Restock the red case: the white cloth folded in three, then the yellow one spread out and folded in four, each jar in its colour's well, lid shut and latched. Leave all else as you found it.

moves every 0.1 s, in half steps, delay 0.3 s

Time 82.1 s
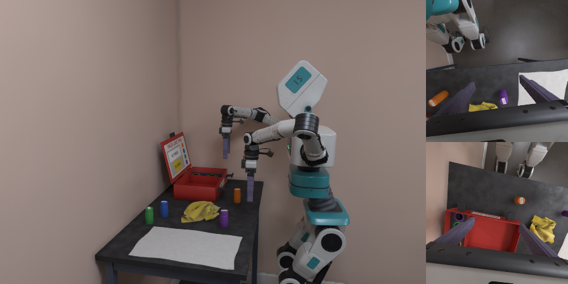C510 R517605694500600500485500401128e570550746 L541627588500600500485500401128e583537530

hold
B500500502
B500500507
B500500514
B500500521
R500500498 B500500528
B500500534
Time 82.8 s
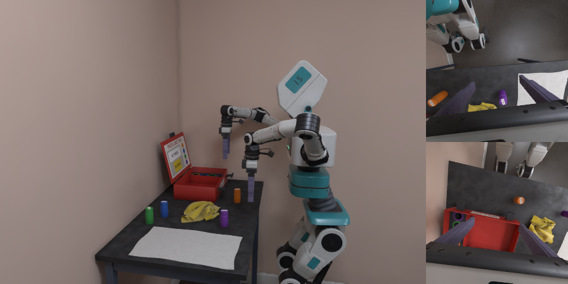C510 R516605692500600500487500401128e567550745 L542627586500600500487500401128e586537529

L500500498 B500500540
B500500546
R500500498 B500500552
L502500500 B500500558
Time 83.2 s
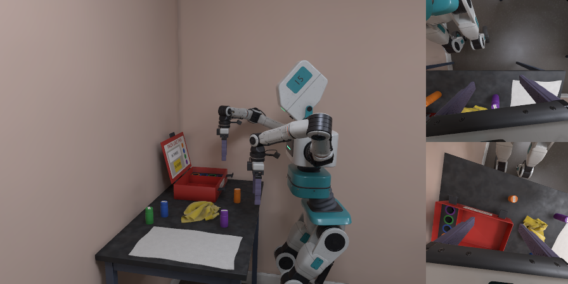C510 R512605680500600500497500400128e558550737 L549627577500600500497500400128e598537524

B500500563
B500500567
B500500570
B500500574
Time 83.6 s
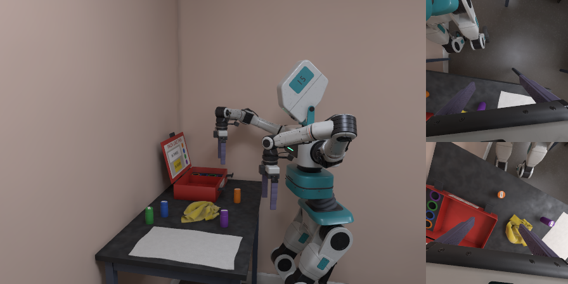C510 R508605657500600500515500401128e543550722 L562627563500600500515500401128e620537520

B500500577
R500500498 B500500580
B500500581
B500500582
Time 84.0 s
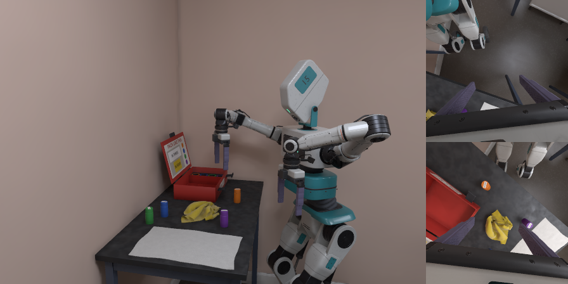C510 R508605629500600500537500407128e528550700 L583627549500600500537500407128e649537520

B500500583
L502500500 B500500583
B500500583
B500500582
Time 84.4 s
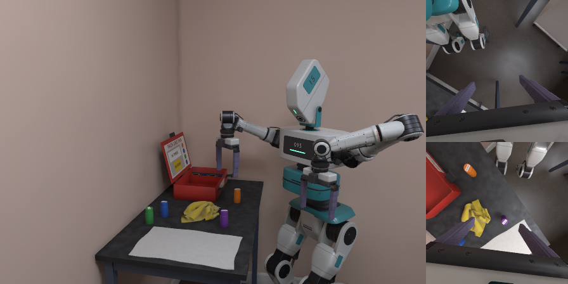C510 R517605598500600500559500419128e518550671 L609627539500600500559500419128e680537527

B500500580
B500500577
B500500574
B500500571
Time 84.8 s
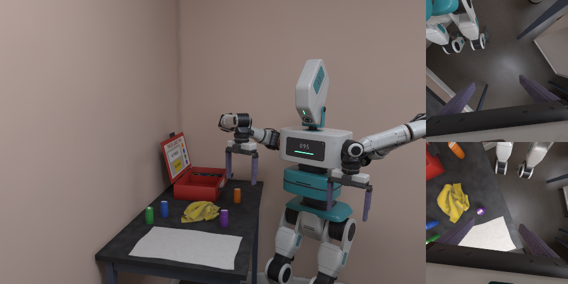C510 R533605570500600500577500436128e515550642 L637627536500600500577500436128e709537543

B500500568
B500500563
B500500558
R498500502 L498500498 B500500553
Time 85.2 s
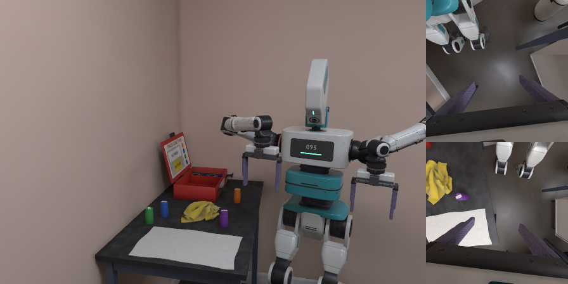C510 R552605549500600500589500455128e519550616 L661627539500600500589500455128e729537562

B500500548
B500500542
B500500535
B500500529
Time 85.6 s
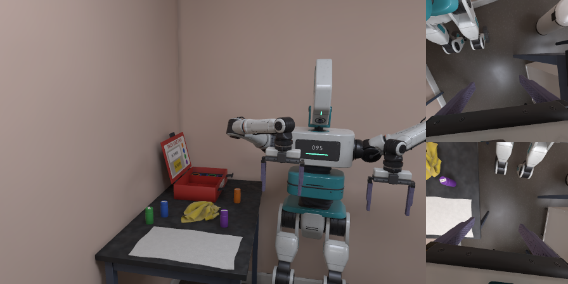C510 R569605537500600500595500470128e526550597 L678627545500600500595500470128e742537578

B500500522
R498500500 B500500515
L498500500 B500500508
B501500501
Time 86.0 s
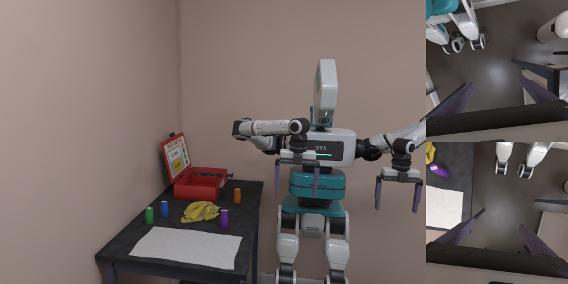C510 R579605532500600500598500479128e531550588 L687627550500600500598500479128e748537589

B503500492
B505500482
B509500472
R498500500 L498500498 B512500463
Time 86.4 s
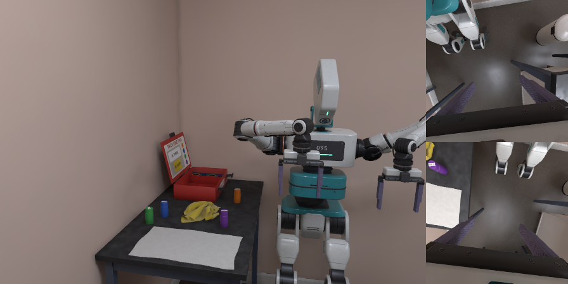C510 R579605531500600500598500480128e531550587 L687627549500600500598500480128e747537588

R496500500 L498500498 B515499454
B517499446
B520499439
L498500500 B522499433
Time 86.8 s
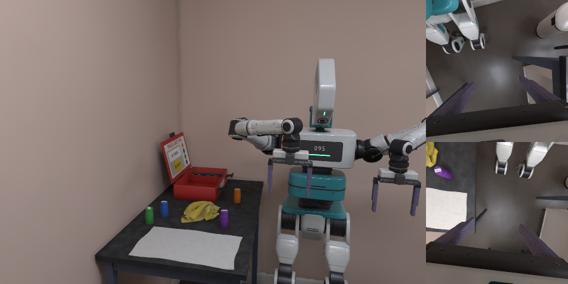C510 R566605533500600500595500469128e523550594 L675627539500600500595500469128e739537571

B523498429
B524498425
R498500502 B525498422
B525498421
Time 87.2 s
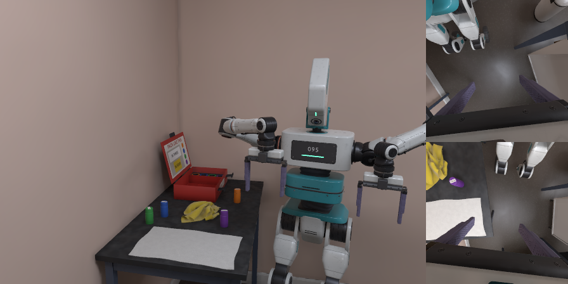C510 R542605540500600500587500451128e512550608 L650627524500600500587500451128e719537543

B525498421
B525498422
B524499425
B523499429
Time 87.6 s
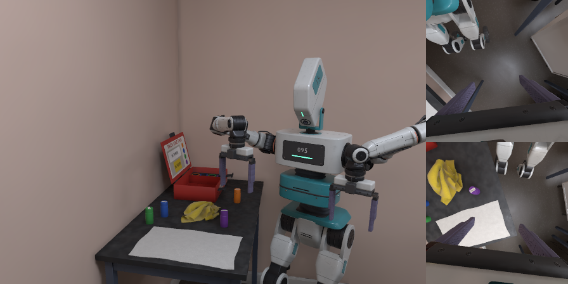C510 R515605555500600500573500431128e503550628 L617627513500600500573500431128e688537515

R502500500 B521499434
B519499440
B517499448
B514499456
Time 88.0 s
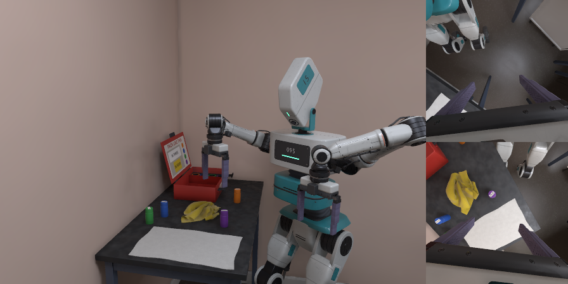C510 R495605573500600500556500417128e499550648 L585627511500600500556500417128e655537496

B512499464
B509500473
R500500498 L502500498 B505500483
R502500496 B502500493
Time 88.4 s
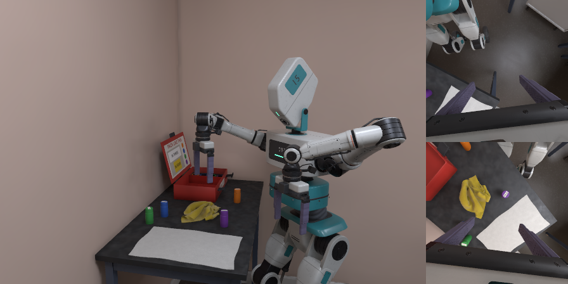C510 R484605588500600500544500410128e499550660 L564627513500600500544500410128e632537489

hold
hold
L500500500
hold
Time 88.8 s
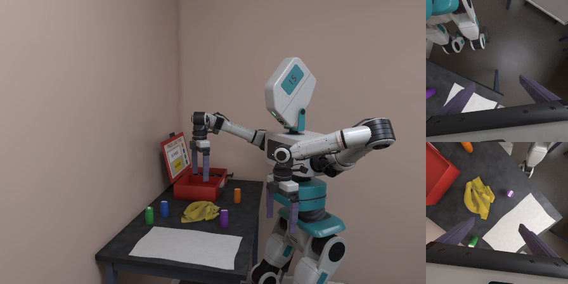C510 R483605590500600500541500409128e499550663 L560627513500600500541500409128e627537487

hold
R502506496500510500490 L498504502504496506490
R504512492500522500466 L496508502510490512466
R508520486500538498500 L494512502520480522500
R512526482500550498460 L492516504526474528460
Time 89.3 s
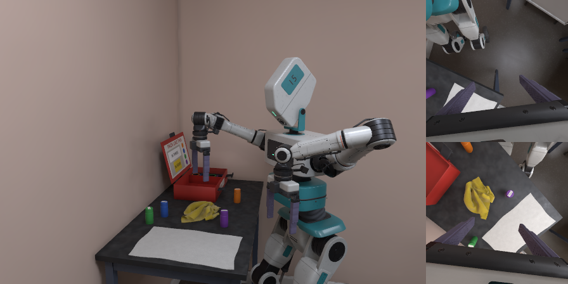C510 R483605590500600500538500407128e499550662 L560627514498600501542502409128e629538487

R510526482500546498460 L492514506522478524460
R508520486500534498478 L494512506516484518474
R504516492500528500500 L492508510514488516500
R506514490500528500500e500502498 L492508506514488516500e520668502
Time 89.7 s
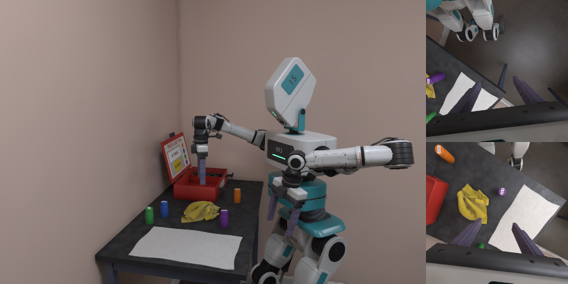C510 R485610586501600500507500400068e499551660 L559630514480597516553525419074e644558481

R508518486500536498484e502498492 L486512500512482514484e516604514
R510526484500548498500 L468514496514474512500
R508524484498546498500 L458508498512478510500
R504514490498524500500 L474504498e490510498
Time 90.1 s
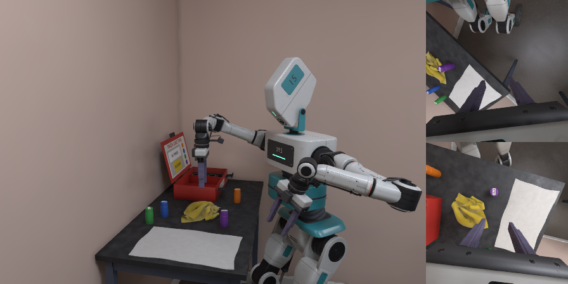C510 R486614584502600500482500402050e499551658 L556632516466591523558539429050e649589482

R502504498500506500500 Le488538502
Le486552506
Le486556508
L500500500e482558510
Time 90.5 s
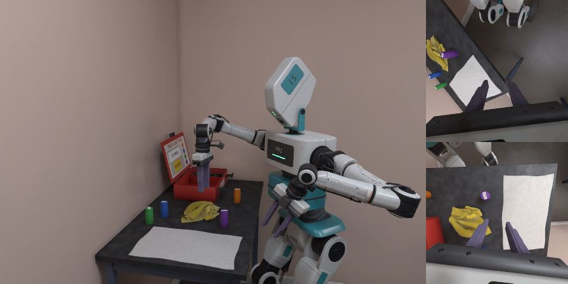C510 R487617582502600499462500408050e499552657 L551633515460588524563546437050e648593482

Le478558512
R500502498500506500497 L486500500500498498497e468534502
R504508494500516500500 L464502500500494494500e452490482
R504514490500524500500 L450504496498492492500e438480477
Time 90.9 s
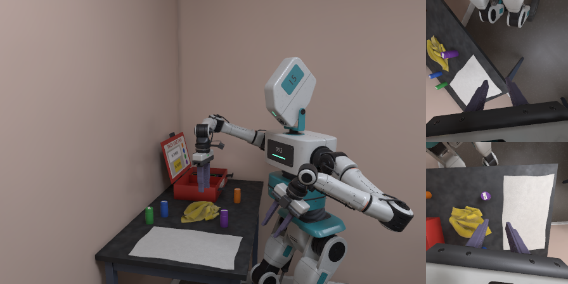C510 R487618582502600499462500407050e499552657 L551633515460588524563546437050e644606484

R504516490498526498500 L444502495500490492500
R506516490498528498500 L436502497500490490500
R508520486498538500500 L414504499498488486500
R510526482498546500500 L392504499496486482500e348508517
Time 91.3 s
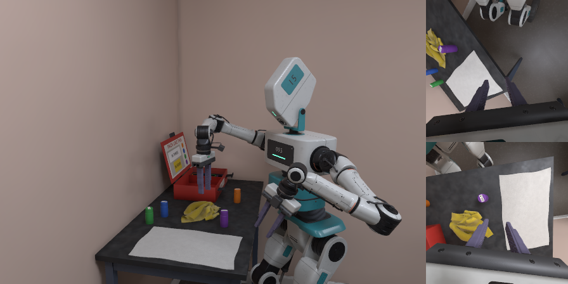C510 R488620580502600498448500415047e499552655 L541634515464591522569541440047e630606481

R510530480500552498500 L382504499496484478500e350468517
R510530480498556498500 L380506497496482476500e364436519
R510530478498558498500 L390508495496480478500e382430527
R512532478498562500500 L402508495494478482500e396446541
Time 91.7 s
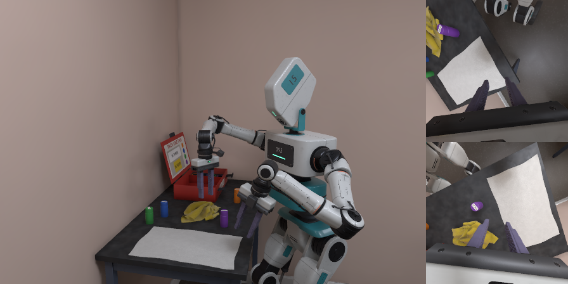C510 R490625577502600497423500436047e499553653 L519635515476596517579529447047e598607484

R514534476498564500500 L412512495494474484500
R512536476496564500500 L418514497496474484500
R510536478496562500500 L426516497496476484500
R510534480498556500500 L436518497496478486500
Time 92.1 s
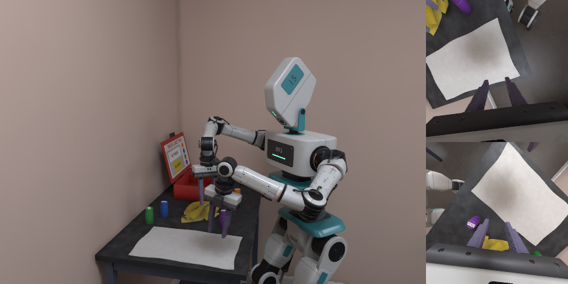C510 R493632572501600495402500478047e499554649 L497637514491599511591513460047e573594493

R508532484498540500500 L454522498496482492500
R504528490498524500500 L472524498498490496500
R502520496500510500500 L486522500
R500514500 L494516500
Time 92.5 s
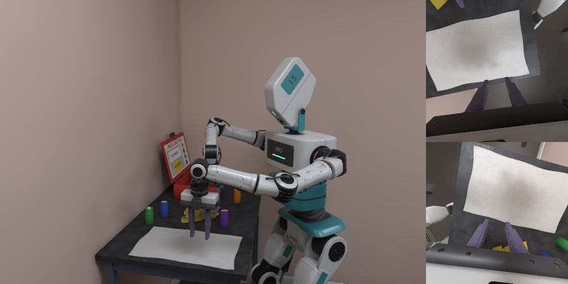C510 R495640567498600493402500518047e500555645 L484640513501600507597500475047e557587509

R500506500500500500500
hold
L500502500500498500500
R500500500
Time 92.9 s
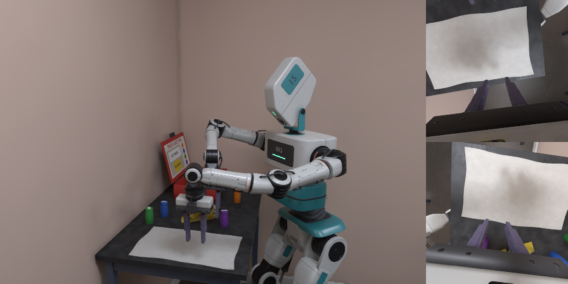C510 R495644567498600494403500523047e499557644 L482643513502600507597500476047e555587512

L500500500
R500502500 L500502500
R500516502e500502500 L500516502
R500534502e500506496 L500534502
R500554502e496522494 L500554502
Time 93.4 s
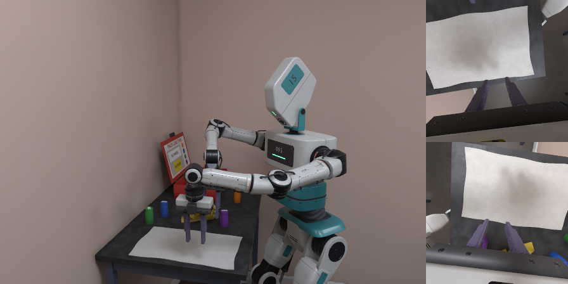C510 R495644567498600494403500523047e499557644 L482644513502600507597500477047e555587512

R500568504 L500568502
R500570504 L502570504
R500562502 L500560504
R500544500 L500542502
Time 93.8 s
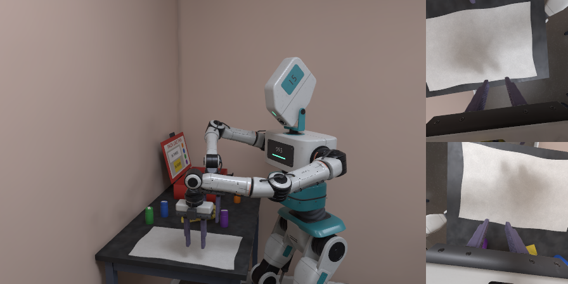C510 R495653567498600494403500523047e499561642 L482653514502600507597500477047e556592512

R500526500 L500528500
R500514500 L500516500
R500512500 L500512500
hold
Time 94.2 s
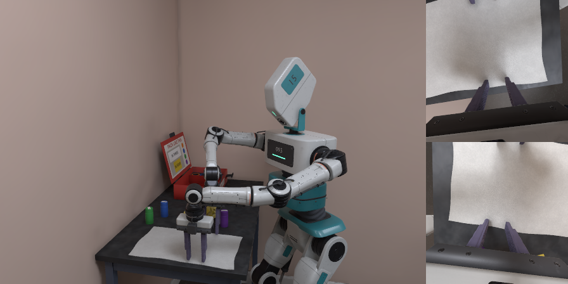C510 R495664568498600494403500523047e498567641 L483664514502600507597500477047e556597513

hold
R500512500500500500490 L500512500500500500490
R500512498500500500490 L500512502500500500490
R500512500500500500490 L500512500502500500490
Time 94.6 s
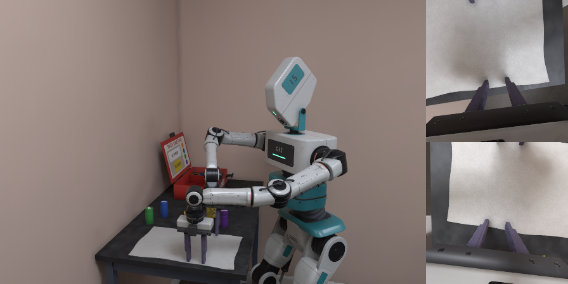C510 R495665568498600493403500523047e498567640 L482665514502600507597500477047e556597514

L500512500502500500490
L500512498502500498490
R500512502500500500490 L500512498502500498490
R500512502500500500490 L500512500500500500490
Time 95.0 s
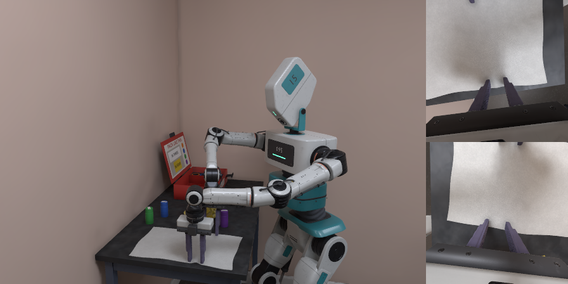C510 R495665568498600493403500523040e498567640 L482665514501600506597500477038e556597513

R498512502500500500490 L502512498500498500490
R498512502500500500490 L502512498500498498490
R498512504502500498490 L502512498500500498491
R498512504502500498491 L502512498500500500494
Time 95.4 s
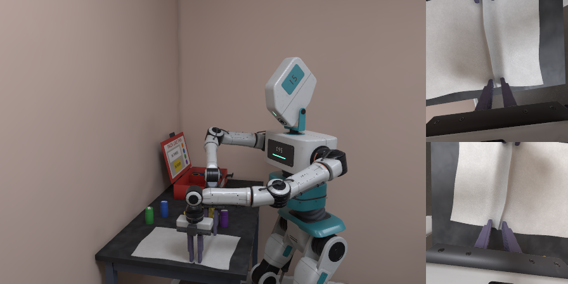C510 R495664567498600493403500523020e498567641 L482665514501600506597500477019e556597514

R500512502500500500495 L502512498502500500495
R500512502500500500495
R500512504502500500495
hold
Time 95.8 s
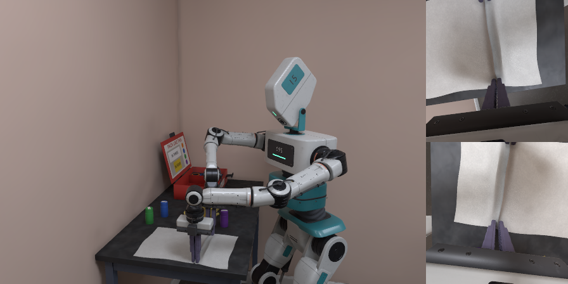C510 R495665567498600493403500523009e498567641 L482665514500600506597501477003e556597513

hold
hold
hold
hold
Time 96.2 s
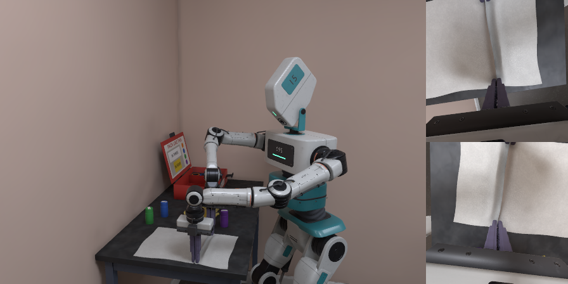C510 R495664567498600493403499523003e498567640 L482665514501600507597501477003e556597513

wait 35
R502508502 L504508498
R500502502 L504502498
R500486504500498500500 L504484498
R498462506500498502500 L502462500500498502500
R494430508500496506500 L500430506500496506500
R490406514502494510500 L502406508502494510500
R486388518504492512500e514428524 L502386512502492512500e520474466
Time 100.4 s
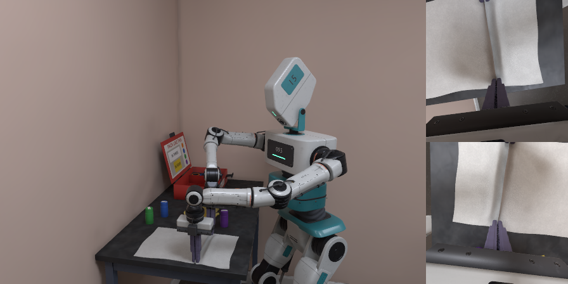C510 R495662568497600493403499522003e498564642 L482662514501600507597501477003e557596511

R484376520504490514500e520424526 L502374514502490514500e516470472
R484372520504490514500e522428530 L502370514502488514500
R484372520504490514500e524436528 L502370514502490514500
R482372520504490516500e528440528 L502370514502490516500e510436482
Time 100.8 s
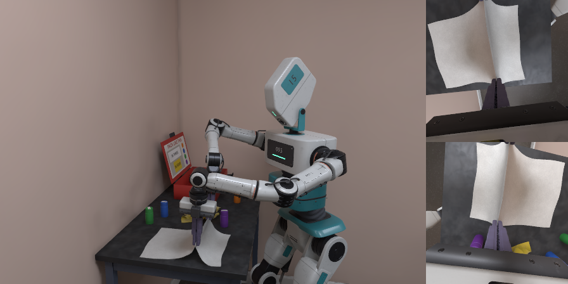C510 R492640571490599494402491517003e501550648 L483641517492599508598509482003e561590504

R482372520502490516500e530444526 L502370516502490516500e514420480
R482372520502490516500 L504368516502490516500e514416488
R482374522502490514500 L502370516502488514500e514416498
R476386526502488514500 L502382520502486514500e508428506
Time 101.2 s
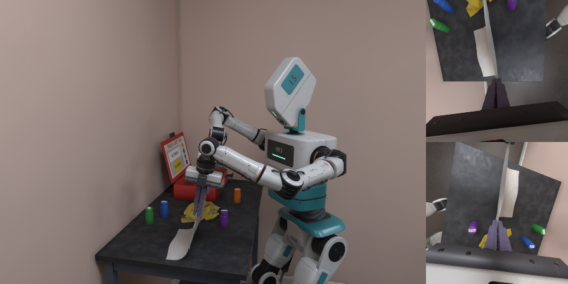C510 R488612575478597494403479509003e507536654 L483612520480598508597521490003e564576500

R470402532502482514500 L502398528502482514500e510434508
R456430542502476510500 L504428544504476510500e510450508
R444456553502470508500 L507454558506470508500e498470512
R435476559500464508500 L507474570506466508500e494480514
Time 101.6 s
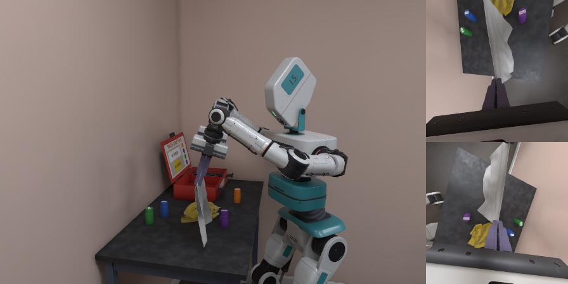C510 R484585580468595492405468500003e512528661 L484586525468595507595532500003e566560501

R431484561498460506500 L507482576506464508500e496470518
R431486561498460506500 L507484582506462506500e490466530
R433486559500460506500 L507486586506460506500
R436486553500460506500 L505488586504462508500
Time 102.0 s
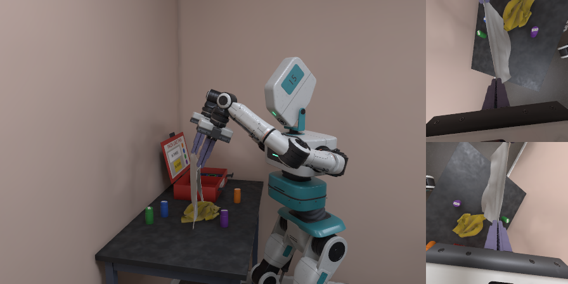C510 R472576592466592483410463477003e510532676 L485576538461592503590538523003e566554504

R442488545498464504500 L505488578504466508500e482466548
R456492532498474504500 L503490560504476506500e492462540
R472494520500484504500 L502494538502484502500e496472530
R486496508 L502498516
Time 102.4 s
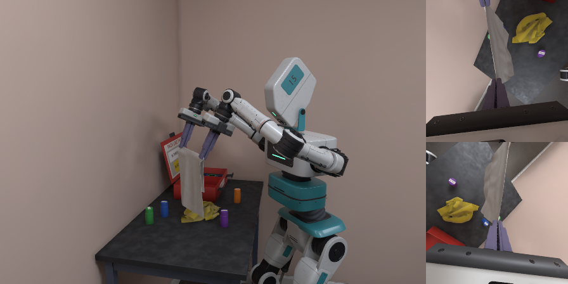C510 R457573604469591472423459452003e508540686 L486573556456590494577541548003e562547513

R496500504502498502500 L500500504500498500500
L500500500
hold
hold
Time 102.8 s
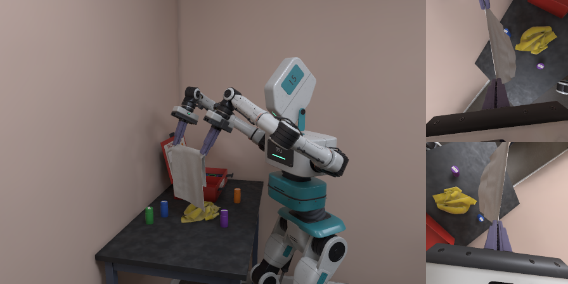C510 R452572607471590468429458444003e508541687 L487572564455589491571542556003e561543517

hold
hold
hold
hold
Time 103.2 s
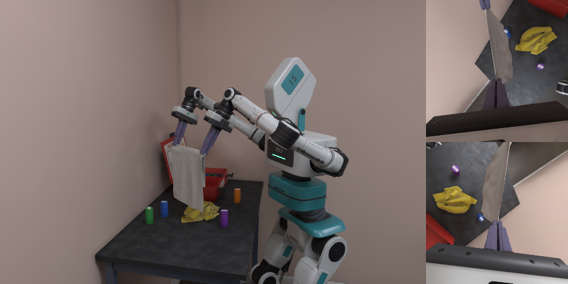C510 R452572608471590468429458444003e508541688 L487572564455589491571542556003e561543517

hold
B500500499
B500500493
B500500483
